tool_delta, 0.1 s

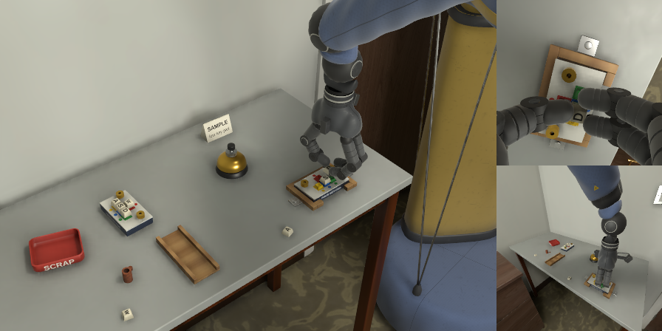R 181 865 1034, 0 100 0, 78 -1 -63, 6, tips 0 -17 159, 15 8 158, -15 15 161. Camera 919, 0 64 77, 100 0 0

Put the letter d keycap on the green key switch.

R511503507499501503494t500504497i500500500m500494497
